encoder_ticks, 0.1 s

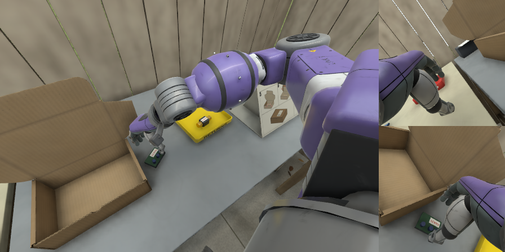R joints 103 67 -90 136 45 -63 59, 429 -164 873, -3 0 -100, 94 33 -3, 72, tips 15 3 125, 21 90 125, 4 90 126, -13 91 122. L joints -7 45 21 122 73 -20 -27, 438 319 842, 54 -18 -82, -78 25 -57, 60, tips 15 -9 124, 22 -84 126, 4 -84 125, -13 -85 122. Torso joints 388. Base. Head -46 48. Camera 154 -57 1265, 46 -48 -75, -72 -69 0
3220,2816,1026,3594,2563,1336,2714,72,15,3,125,21,90,125,4,90,126,-13,91,122,1966,2559,2283,3436,2880,1824,1744,60,15,-9,124,22,-84,126,4,-84,125,-13,-85,122,388,0,0,2048,1524,2597

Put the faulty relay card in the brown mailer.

3208,2823,1022,3596,2534,1359,2708,72,15,3,125,21,90,125,4,90,126,-13,90,122,1966,2558,2283,3436,2879,1823,1745,61,15,-9,124,22,-85,126,4,-84,125,-13,-86,122,388,0,0,2048,1524,2597
